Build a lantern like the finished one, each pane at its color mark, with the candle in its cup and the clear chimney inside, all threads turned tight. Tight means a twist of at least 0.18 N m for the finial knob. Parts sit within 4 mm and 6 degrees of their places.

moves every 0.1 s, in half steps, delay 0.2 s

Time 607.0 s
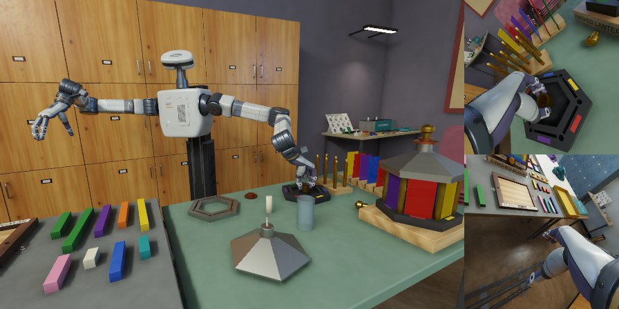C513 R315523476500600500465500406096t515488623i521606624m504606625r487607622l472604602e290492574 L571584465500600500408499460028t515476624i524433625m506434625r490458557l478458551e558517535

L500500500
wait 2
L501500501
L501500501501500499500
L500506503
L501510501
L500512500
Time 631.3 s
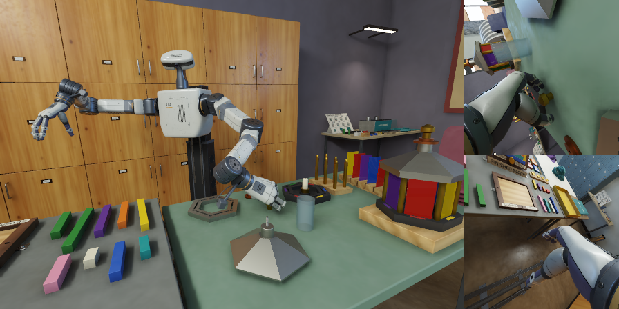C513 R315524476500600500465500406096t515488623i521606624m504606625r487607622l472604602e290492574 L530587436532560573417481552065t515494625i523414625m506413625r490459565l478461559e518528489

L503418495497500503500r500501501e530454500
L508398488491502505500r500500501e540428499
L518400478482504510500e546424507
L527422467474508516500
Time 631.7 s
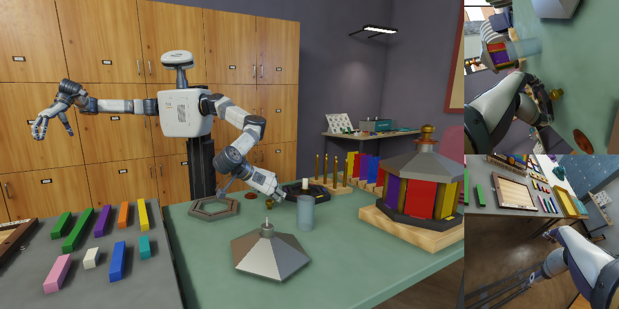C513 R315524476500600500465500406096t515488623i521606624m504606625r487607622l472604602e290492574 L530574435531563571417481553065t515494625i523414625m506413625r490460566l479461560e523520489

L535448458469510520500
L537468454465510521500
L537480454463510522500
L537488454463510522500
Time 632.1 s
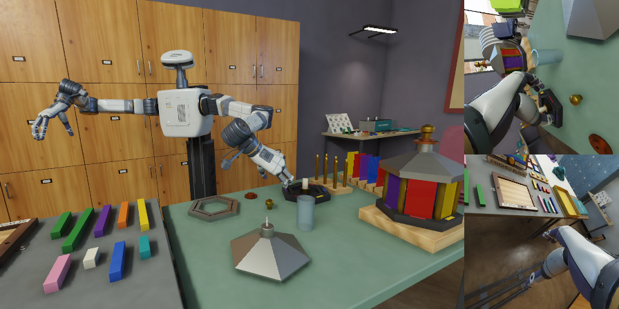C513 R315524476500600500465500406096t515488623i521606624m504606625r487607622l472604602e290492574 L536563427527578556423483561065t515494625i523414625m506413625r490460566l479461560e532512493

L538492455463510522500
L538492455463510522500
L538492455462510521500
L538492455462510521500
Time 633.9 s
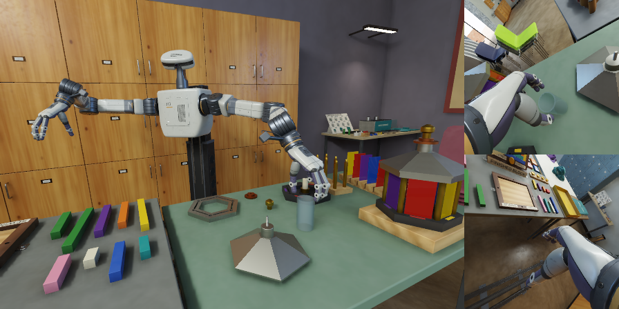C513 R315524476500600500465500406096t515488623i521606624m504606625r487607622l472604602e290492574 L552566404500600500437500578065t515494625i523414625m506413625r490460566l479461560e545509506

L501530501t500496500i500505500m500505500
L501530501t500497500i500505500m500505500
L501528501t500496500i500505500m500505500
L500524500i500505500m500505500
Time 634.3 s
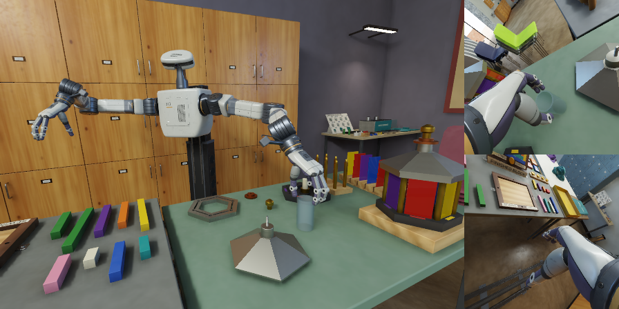C513 R315524476500600500465500406096t515488623i521606624m504606625r487607622l472604602e290492574 L552571404500600500437500578056t516490625i523420625m506419625r490460566l479461560e545511506

L500514500t499496500i500505500m500505500
Lt499496500i500505500m500505500
Lt500501500i501500500m500502500
Lt501496499i500501499m500501499r500500499l500500499
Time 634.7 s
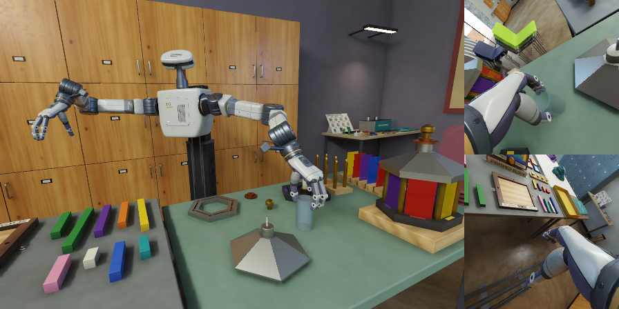C513 R315524476500600500465500406096t515488623i521606624m504606625r487607622l472604602e290492574 L552574404500600500437500578047t515487625i523425626m506425626r490460566l479461560e544512506

Lt501490499i500503500m500503499r500500497l500500497
Lt501487498i499505499m500504498
Lm500505499r500500497
L500496500t500488499i499508499m500507499r500500497l501499498
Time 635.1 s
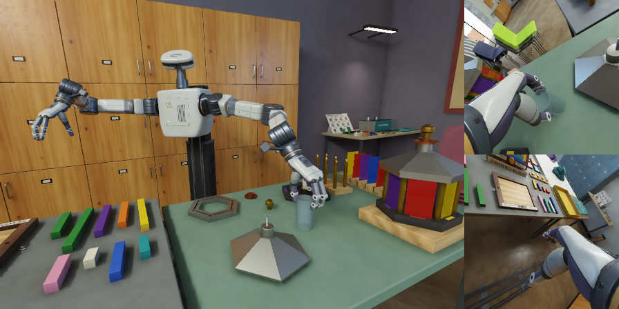C513 R315524476500600500465500406096t515488623i521606624m504606625r487607622l472604602e290492574 L552574404500600500437500578046t515486624i524425625m506425625r490460564l479460558e544512506

L501474504l501499498
L505450514r500500497l501499498
L513438542i500506499r500500497l500500498
L523442573
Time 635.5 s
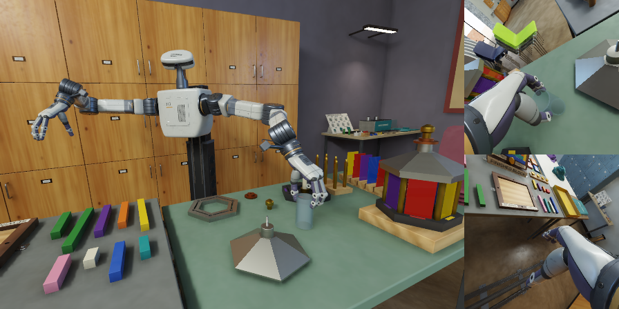C513 R315524476500600500465500406096t515488623i521606624m504606625r487607622l472604602e290492574 L553570405500600500437500578045t515486624i523426625m506426625r490460561l479460555e546510507

L530448594t501487498r500499497l500500498
L531452598501500501500
L531452598l500499498e540426590
L530452597e530430591
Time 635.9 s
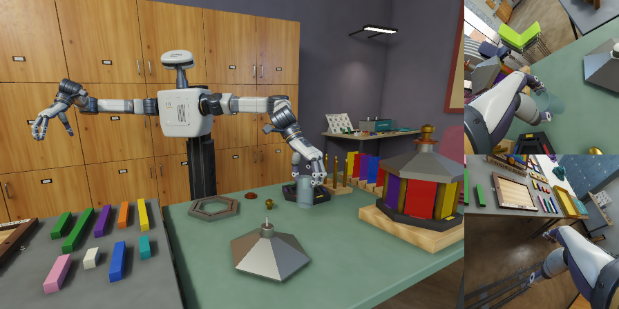C513 R315523476500600500465500406096t515488623i521606624m504606625r487607622l472604602e290492574 L558559421501600500437501578045t515486624i524426625m506426626r490459558l479459553e555498522

L530452599r499499499e523432595
L531454601e516434599
L531454598
L531454598r500499499l500500499
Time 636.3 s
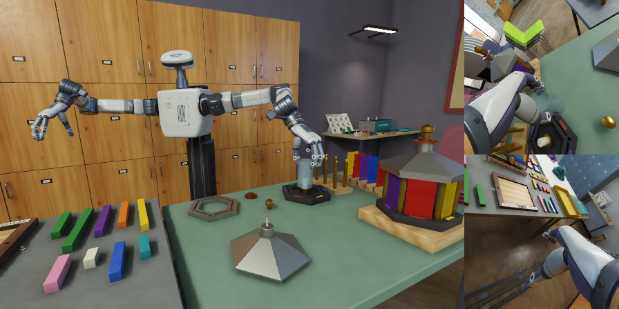C513 R315524476500600500465500406096t515488623i521606624m504606625r487607622l472604602e290492574 L563550440500600500437500578045t515486624i524426625m506426626r490458557l478459552e560484540

L530464597
L530484594
L523526571
L516568545
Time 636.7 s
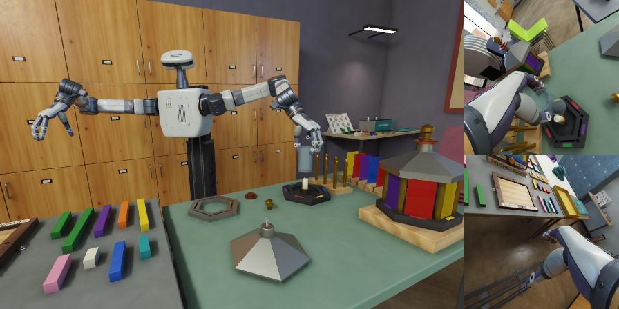C513 R315524476500600500465500406096t515488623i521606624m504606625r487607622l472604602e290492574 L569543459500600500437500578045t515486624i524426625m506426626r490457556l478459551e560474559

L507600520
L503606506
L500590500
L497568500
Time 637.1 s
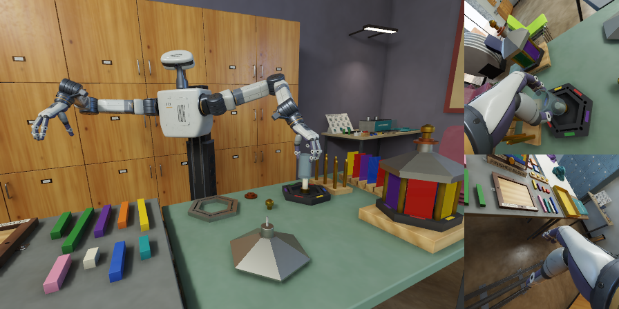C513 R315524476500600500465500406096t515488623i521606624m504606625r487607622l472604602e290492574 L571559465500600500437500578045t515486624i524426625m506426626r490457556l478459551e560475559

L500536500
L500514500
hold
hold
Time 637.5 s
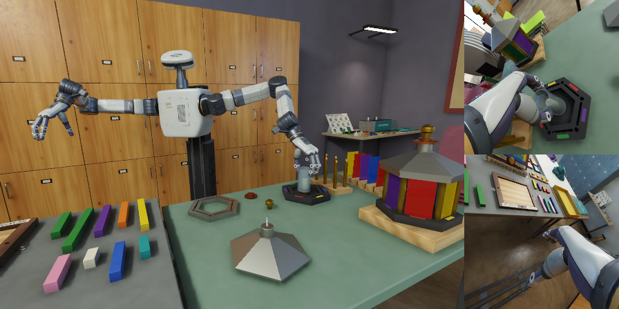C513 R315524476500600500465500406096t515488623i521606624m504606625r487607622l472604602e290492574 L571568465500600500437500578045t515486624i524426625m506426626r490457556l478459551e561477555

L500500500
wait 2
L500500500500500497500
L503502500499500496500
L503506500
L503510500499500499500
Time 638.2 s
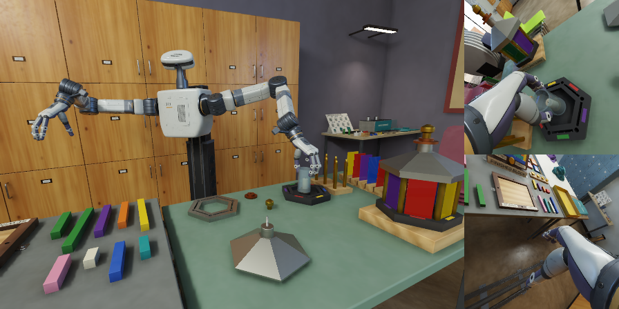C513 R315524476500600500465500406096t515488623i521606624m504606625r487607622l472604602e290492574 L571568465501600500437500578045t515486624i524426625m506426626r490457556l478459551e561478555

L500514500
L500514500
hold
L500504500
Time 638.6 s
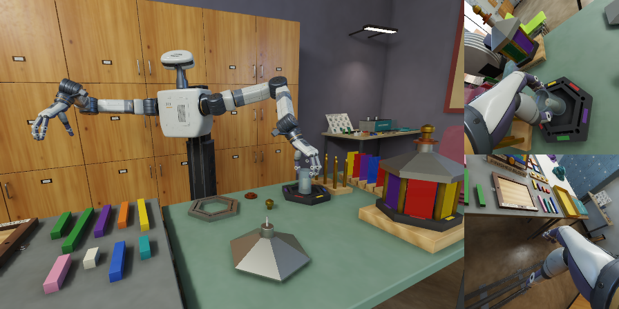C513 R315524476500600500465500406096t515488623i521606624m504606625r487607622l472604602e290492574 L572571465502600500437502578045t515486624i524426625m506426626r490457556l478459551e561479554

hold
hold
hold
hold
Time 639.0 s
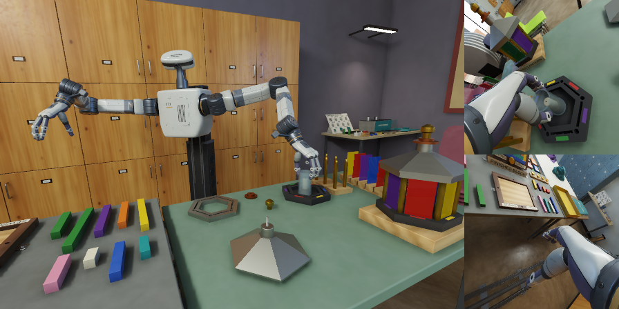C513 R315524476500600500465500406096t515488623i521606624m504606625r487607622l472604602e290492574 L572572465502600499437502578045t515486624i524426625m506426626r490457556l478459551e561479554

hold
Lt501494500i499503500m500503499
Lt501500500i500501500m500501500
Lt500502500i500498500m500498500
Lt499504500i500496500m500495500
Lt499509500i500487500m500486500r500501502l500501501
Lt499508500m500488500r500503503l501502505
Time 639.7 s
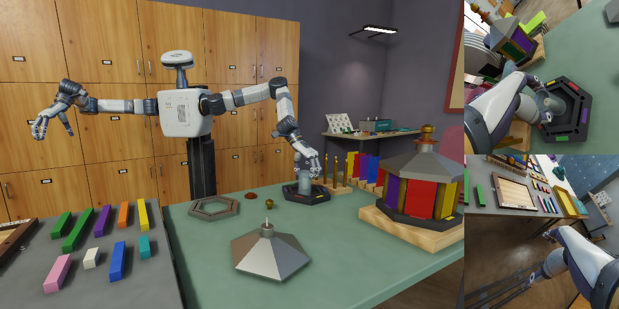C513 R315524476500600500465500406096t515488623i521606624m504606625r487607622l472604602e290492574 L572572465502600499437502578050t516489624i524424626m506424626r490457556l478459551e561479554

Lt500503500i500493500m500493500r500502506l500501504
Lt500499500r500501504
Lr500500503l501501504
Lr500500502l501501504
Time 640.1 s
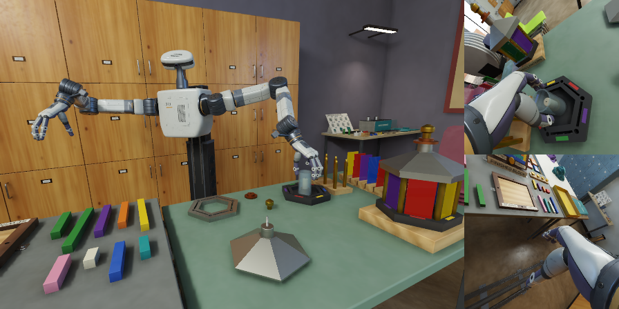C513 R315524476500600500465500406096t515488623i521606624m504606625r487607622l472604602e290492574 L572572465502600499437502578067t515495624i524413626m507413626r490460561l478460555e561479554

Lt500499500r500500502l501501504
Lr500500502
L500484500r500500502e501500513
L500458500r500500502
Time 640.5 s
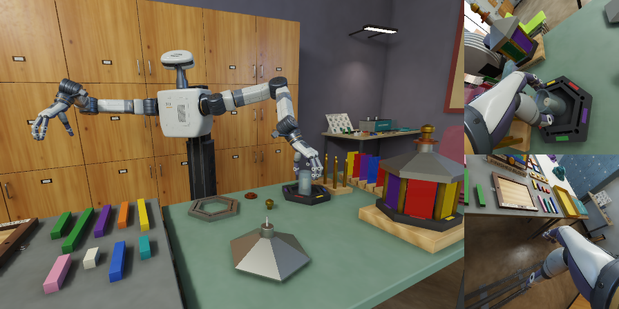C513 R315524476500600500465500406096t515488623i521606624m504606625r487607622l472604602e290492574 L572572465502600499437502578066t515493624i524413626m507413626r490460564l479461559e561479554

L500438500r500500502
L499436501
L499450501
hold
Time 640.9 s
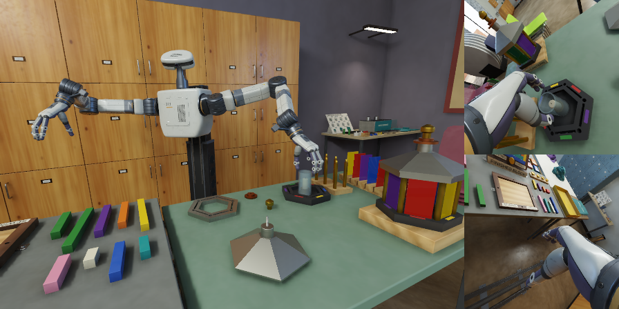C513 R315523476500600500465500406096t515488623i521606624m504606625r487607622l472604602e290492574 L572562465502600499437502578065t515493624i524413626m507413626r490460566l479461560e560476558

hold
L501500499
hold
L504498502t500494500i500505500m500506500
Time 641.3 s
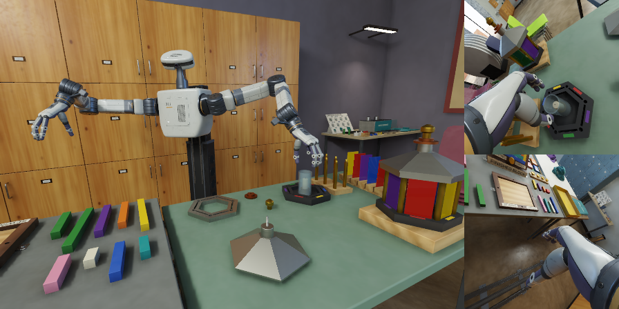C513 R315524476500600500465500406096t515488623i521606624m504606625r487607622l472604602e290492574 L571559465502600499437502578065t515493624i524413626m507413626r490460566l479461560e560475559

L525494504500496500500t500488500i500511500m500512500
L551490508500492500500t500488500i500511500m500512500
L576484513500486500500t500489500i500512500m500513500
L591478518501484501500t500492500i500506500m500506500
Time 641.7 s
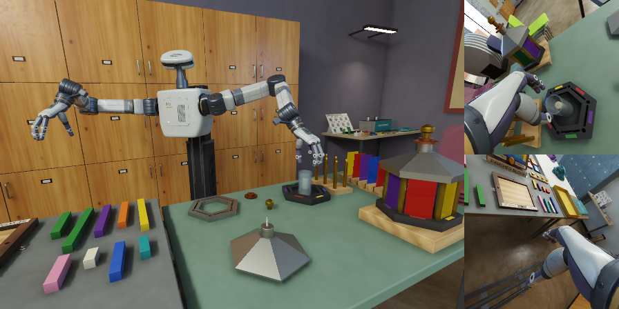C513 R315524476500600500465500406096t515488623i521606624m504606625r487607622l472604602e290492574 L576558466502600500435502576046t515484625i524422626m507423626r490460566l479461560e560474560

L598476520500484503500t500498500i500506500m500505500
L600476518499484501500t500497500
L601476517500482500500t500496499i499505499m500504499r500500499e501506499
L600476518500482500500t500498500i500501500m500500499r500499500e505514493
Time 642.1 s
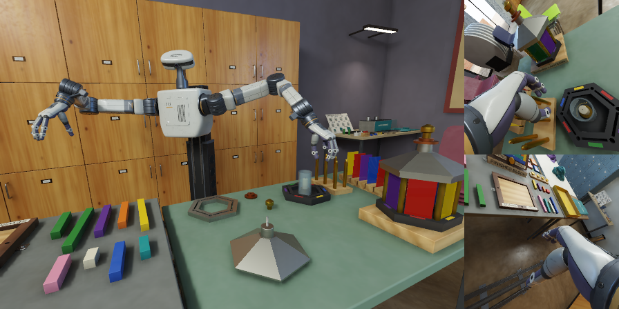C513 R315524476500600500465500406096t515488623i521606624m504606625r487607622l472604602e290492574 L594553469501600500428501569032t515478625i524431626m507431626r490460566l479461560e559473561

L593484516501484501500
L584494516500486500500
L553514509i500499500
L525528504500496500500r500501500
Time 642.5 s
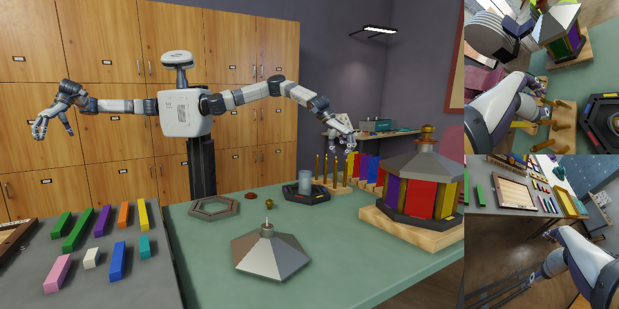C513 R315524476500600500465500406096t515488623i521606624m504606625r487607622l472604602e290492574 L612550472500600500420500561029t515476624i524432626m507431625r490459566l479461560e560476559

L506526500
hold
hold
hold
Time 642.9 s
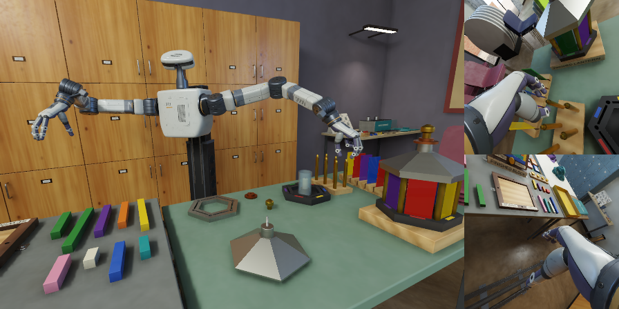C513 R315524476500600500465500406096t515488623i521606624m504606625r487607622l472604602e290492574 L616554473499600500419500559030t515476625i524431626m507431625r490460566l479461560e561478557

hold
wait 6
L500514500t500494500i500506500m500504501
L500528500
L500538500i500506500m500505500
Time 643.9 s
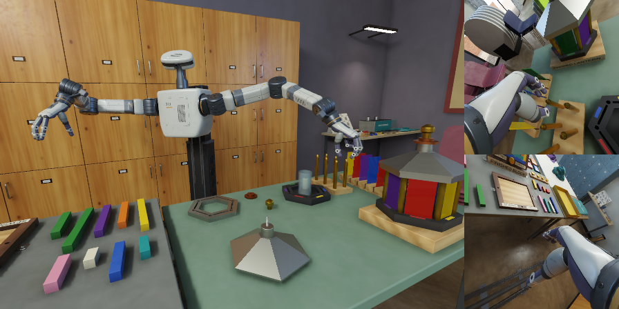C513 R315524476500600500465500406096t515488623i521606624m504606625r487607622l472604602e290492574 L615554473500600500419500559030t515476625i524431626m507431625r490460566l479461560e561478557

L500538500t500495500i500506500m500506500
L501536501t500496500i500506500m500506500
L501530501t500495500i500507500m500506500
L501518501499498499500t500495500i500507500m500506500
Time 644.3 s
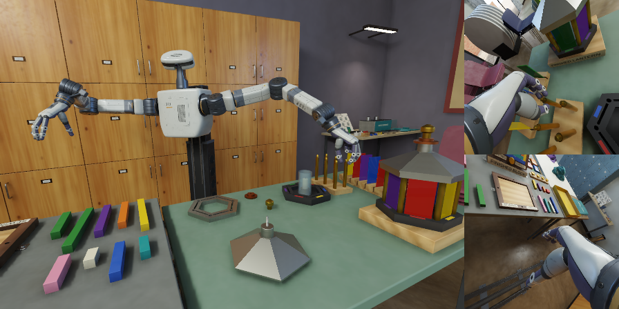C513 R315524476500600500465500406096t515488623i521606624m504606625r487607622l472604602e290492574 L615562473500600500419500559013t515468625i524440626m507439626r490460566l479461560e561480555

Lt500495500i500507500m500506500
Lt500497499i499502499m500502499
Lt501493497i499503498m499503498r500499498l500499499
Lt501490496i498504497m499503497r500500497l501500497
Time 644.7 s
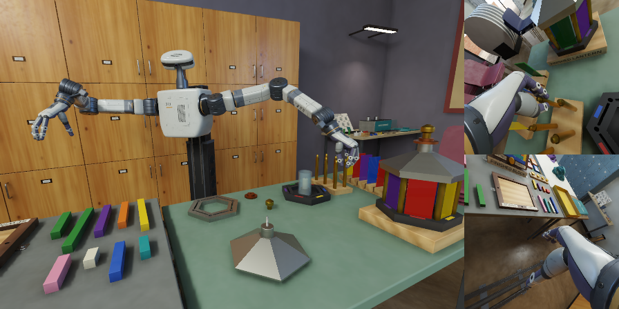C513 R315524476500600500465500406096t515488623i521606624m504606625r487607622l472604602e290492574 L616564473500600500419500558007t515466625i524446627m507443626r490460566l479461560e561480554

Lt501491497i500501498r500500497
Lt501493498m500502499r500500497l501500497
Lr500500497
Lt501495499r500500497l500500498
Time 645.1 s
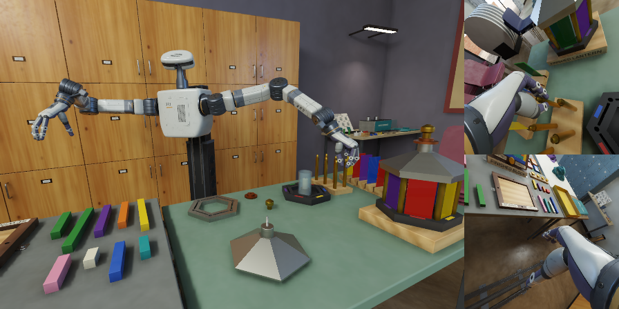C513 R315524476500600500465500406096t515488623i521606624m504606625r487607622l472604602e290492574 L616564473500600500419500559006t515464624i524446625m506442625r490460563l479461557e561480554

Lr500499498l500499498
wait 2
Lt501494498i499503499m500504498r499499498l500499499
L500494500
L500470500
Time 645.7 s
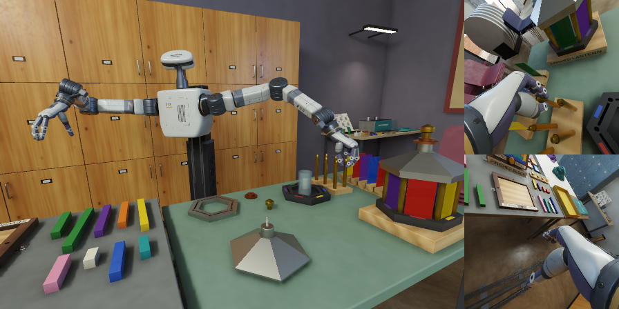C513 R315524476500600500465500406096t515488623i521606624m504606625r487607622l472604602e290492574 L616564473500600500419500559006t515465624i524446625m506442625r490459559l479460554e561480554

L500442500r500499499
L500412500
L500394500t500493498l500500499
L500384500t500492498i499504499r500499499
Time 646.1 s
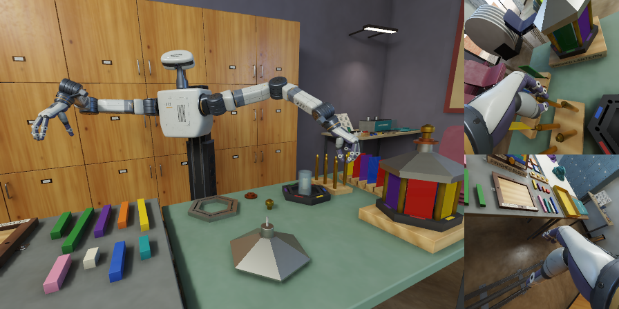C513 R315524476500600500465500406096t515488623i521606624m504606625r487607622l472604602e290492574 L616555473500600500419500559006t515464624i524446625m506442625r490458558l479459553e561477557

L497386500
L492390497t501492498r500499499l500499499
L479396489
L458422474
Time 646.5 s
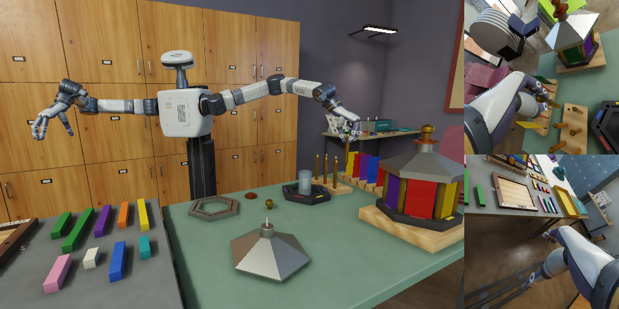C513 R315524476500600500465500406096t515488623i521606624m504606625r487607622l472604602e290492574 L615533473500600500419500559005t515464624i524446626m506442625r490457557l478459552e559472561

L434458460
L418500450
L412528447
L409546447
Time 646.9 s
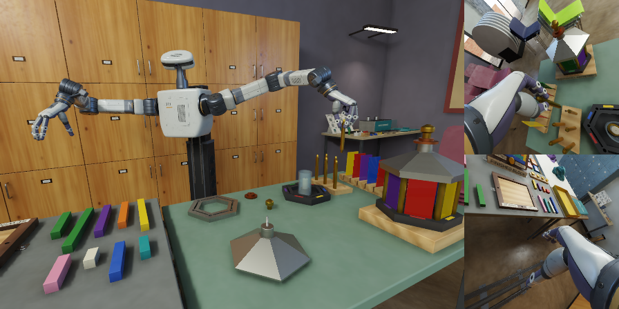C513 R315524476500600500465500406096t515488623i521606624m504606625r487607622l472604602e290492574 L604523466500600500419501558005t515464624i524446626m506442625r490457557l478458551e558468560

L411550448
L411552448
L414552449
L415560450
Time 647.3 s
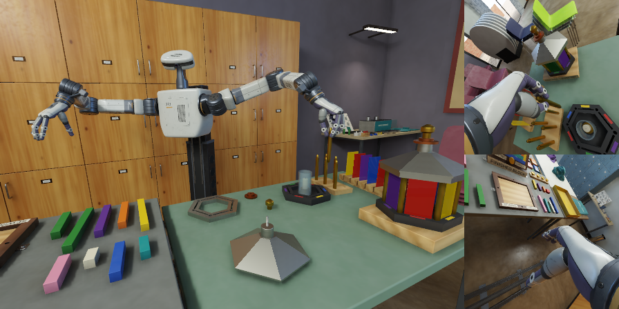C513 R315524476500600500465500406096t515488623i521606624m504606625r487607622l472604602e290492574 L587532456500600500419501558005t515464624i524446626m506442625r490457557l478458551e558469553

L425568455
L440582466
L459590475
L478584487
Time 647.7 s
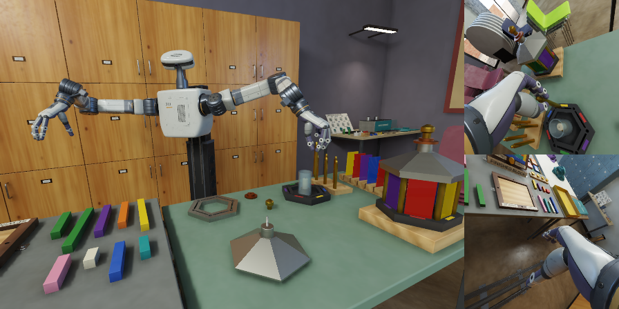C513 R315524476500600500465500406096t515488623i521606624m504606625r487607622l472604602e290492574 L573543448500600500419500559005t515464624i524446626m506442625r490457557l478458551e559473545

L490568495
L500538500
hold
hold
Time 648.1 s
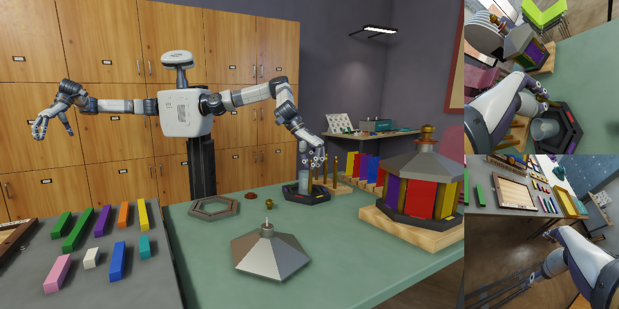C513 R315524476500600500465500406096t515488623i521606624m504606625r487607622l472604602e290492574 L569558446500600500419500559005t515464624i524446626m506442625r490457557l478458551e559479538

hold
hold
L500500500
hold
hold
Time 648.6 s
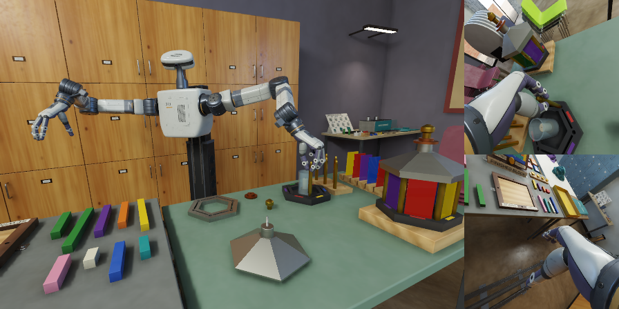C513 R315524476500600500465500406096t515488623i521606624m504606625r487607622l472604602e290492574 L570559446500600500419500559005t515464624i524446626m506442625r490457557l478458551e559480538

L499500499500500497500
L497504497499500496500
L497508497
L500512500
L500518500
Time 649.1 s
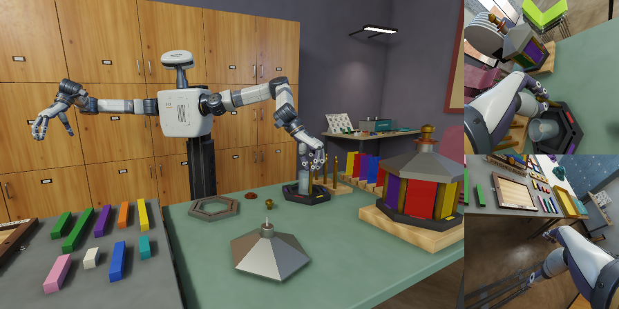C513 R315524476500600500465500406096t515488623i521606624m504606625r487607622l472604602e290492574 L569559445502600499419502559005t515464624i524446626m506442625r490457557l478458551e559480537

L500522500
L500518500
hold
hold
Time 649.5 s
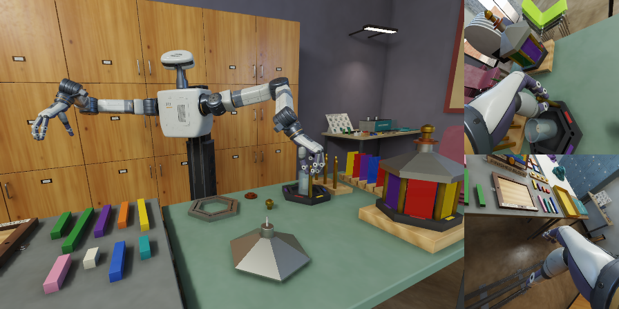C513 R315524476500600500465500406096t515488623i521606624m504606625r487607622l472604602e290492574 L569563445502600499419502559005t515464624i524446626m506442625r490457557l478458551e559481536

Li498505498r500500499
L500500500
hold
Lt501494498i499504498
Lt501495499i499503499m500503499r500500501
Lr500501501l501501501
